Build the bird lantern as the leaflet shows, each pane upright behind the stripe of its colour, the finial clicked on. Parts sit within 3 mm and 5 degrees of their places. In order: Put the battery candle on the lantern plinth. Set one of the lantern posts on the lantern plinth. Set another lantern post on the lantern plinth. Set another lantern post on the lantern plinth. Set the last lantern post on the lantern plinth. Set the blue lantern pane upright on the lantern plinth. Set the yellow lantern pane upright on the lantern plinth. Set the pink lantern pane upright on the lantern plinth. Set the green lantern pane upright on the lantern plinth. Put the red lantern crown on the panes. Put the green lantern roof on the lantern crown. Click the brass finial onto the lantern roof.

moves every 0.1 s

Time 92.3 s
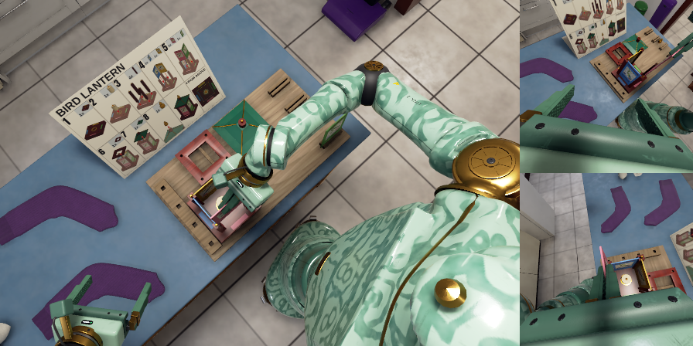C578 R487697271453578458432499573002e567676338 L437683231505577563600501490110e471660137

R501505500
R501507500
R501511500
R500516500
R500523500
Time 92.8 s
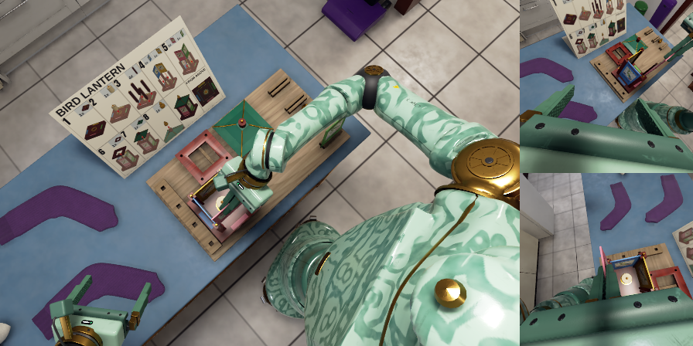C578 R487704271453578458432499573002e568678337 L437683231505577563600501490110e471660137

R501529500
R501532500
R501533500e511519490
R501532500
R501529500
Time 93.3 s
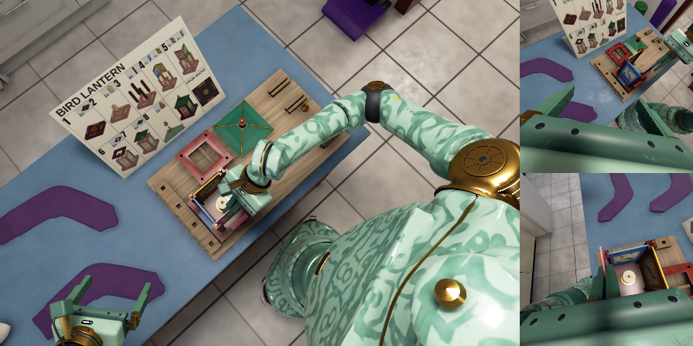C578 R487720271454578458432499573002e573687332 L437683231505577563600501490110e471660137

R501523500
R501516500
R500508500
hold
hold
hold
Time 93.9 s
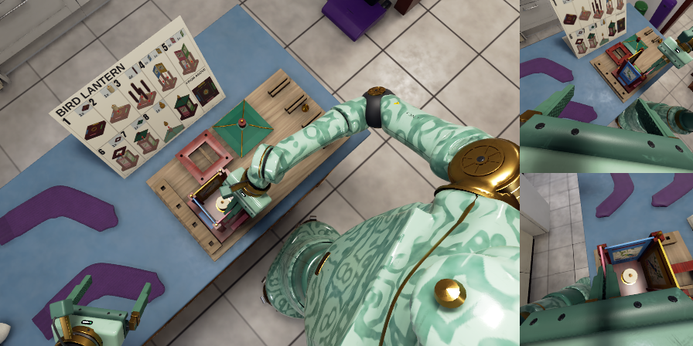C578 R487728272454578458432498573002e575690330 L437683231505577563600501490110e471660137

R501503499
R501507499
R501510500
R501510500
R500508500
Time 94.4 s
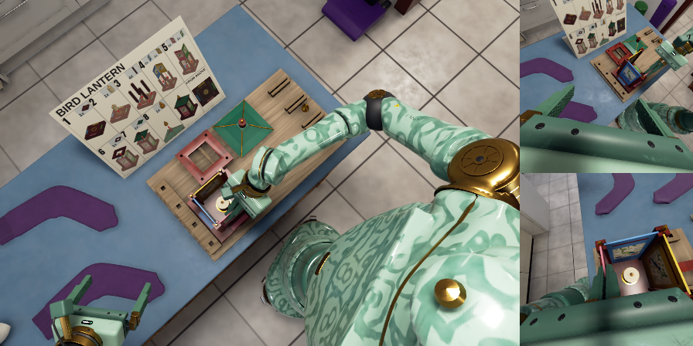C578 R488732271454578458432498573002e576692329 L437683231505577563600501490110e471660137

R500506500
hold
R501501500
hold
hold
R500500500500500500532
